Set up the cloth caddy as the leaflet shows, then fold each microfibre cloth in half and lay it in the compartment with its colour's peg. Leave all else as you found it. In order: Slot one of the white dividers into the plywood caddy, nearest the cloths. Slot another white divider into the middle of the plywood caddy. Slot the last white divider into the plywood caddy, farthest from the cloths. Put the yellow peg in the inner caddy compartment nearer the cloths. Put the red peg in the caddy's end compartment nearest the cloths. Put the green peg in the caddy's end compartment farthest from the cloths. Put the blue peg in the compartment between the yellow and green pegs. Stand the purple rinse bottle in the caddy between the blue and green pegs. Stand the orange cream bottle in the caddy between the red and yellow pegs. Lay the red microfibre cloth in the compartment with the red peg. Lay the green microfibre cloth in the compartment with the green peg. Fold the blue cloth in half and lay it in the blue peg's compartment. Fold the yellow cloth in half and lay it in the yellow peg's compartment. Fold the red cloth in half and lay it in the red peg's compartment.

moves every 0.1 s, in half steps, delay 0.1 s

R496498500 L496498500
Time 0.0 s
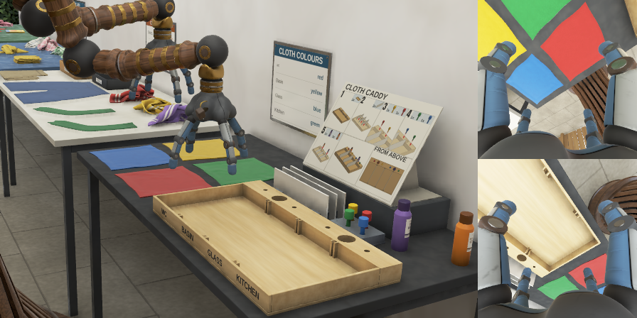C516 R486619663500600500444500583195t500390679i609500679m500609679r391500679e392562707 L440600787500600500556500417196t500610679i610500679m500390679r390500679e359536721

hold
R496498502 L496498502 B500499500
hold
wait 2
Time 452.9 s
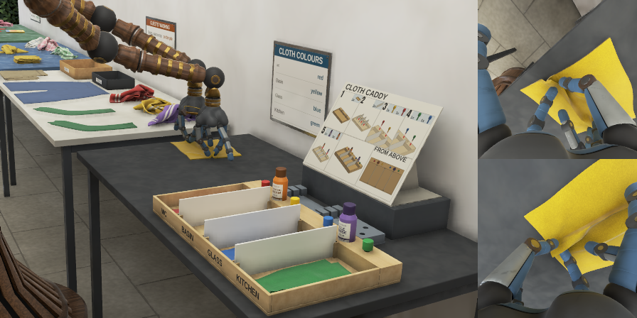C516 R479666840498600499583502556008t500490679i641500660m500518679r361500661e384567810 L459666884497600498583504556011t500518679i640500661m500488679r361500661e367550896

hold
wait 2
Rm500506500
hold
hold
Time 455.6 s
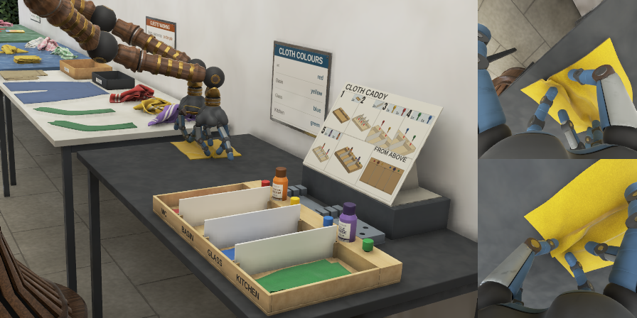C516 R479666840498600499583502556027t500490679i641500660m500537678r361500661e384567810 L459665884497600498583504556035t500542679i640500661m500488679r361500661e367550896

R500502498 L500502498
R498502498 L500500498500500498500
R498502496 L498500496
hold
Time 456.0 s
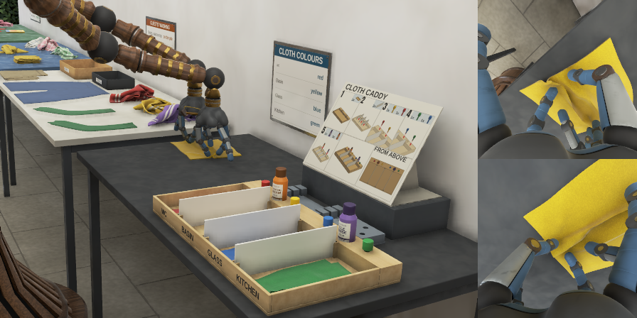C516 R479667840498600499583502556027t500490679i641500660m500537678r361500661e384567810 L459666884498600498583503556034t500542679i640500661m500488679r361500661e366551896

hold
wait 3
Lt500487501
hold
Lt500486500
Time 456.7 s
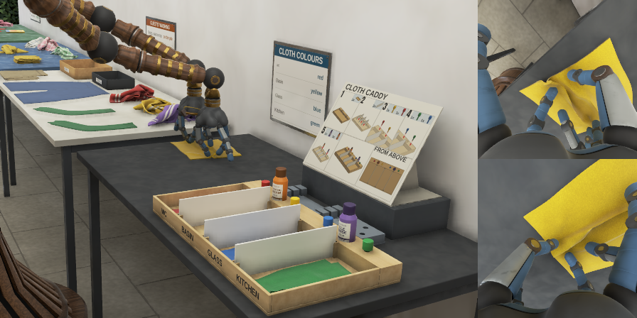C516 R479667840498600499583502556027t500490679i641500660m500537678r361500661e384567810 L460666884498600498583502556031t500538680i640500661m500488679r361500661e366551896

L496502496t500492498
hold
hold
hold
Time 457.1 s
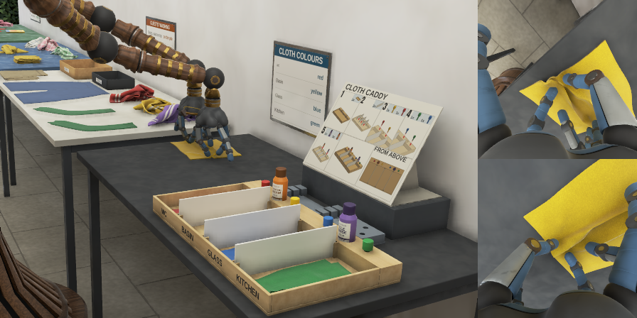C516 R479667840498600499583502556027t500490679i641500660m500537678r361500661e384567810 L459666884498600498583502556021t500529679i640500661m500488679r361500661e366551896

hold
hold
Rm500494501
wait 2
R498502496498500502500m500494501
Rm500494500
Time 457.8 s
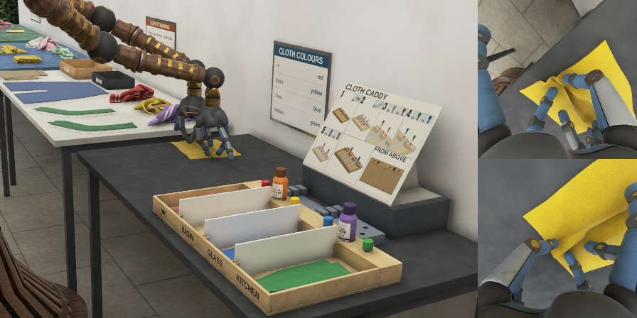C516 R480666840499600499583502556025t500490679i641500660m500535680r361500661e384567810 L459666884498600498583503556021t500528679i640500661m500488679r361500661e366551896

Rm500493500
Rm500492498
Rm500491498
hold
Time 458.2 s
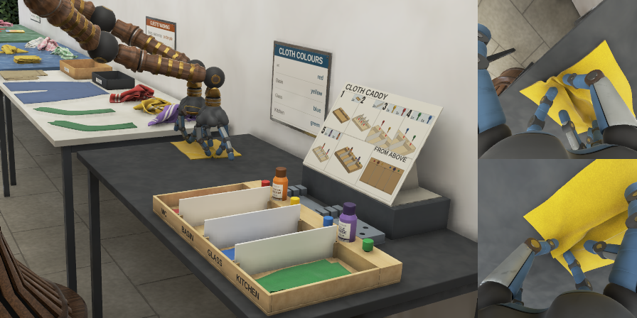C516 R480666840499600499583502556021t500490679i641500660m500531681r361500661e384567810 L459666884498600498583503556021t500528679i640500661m500488679r361500661e366551896

hold
R495504494
hold
L498500496502500500500
R498502496502500500500 L500498498502500498500
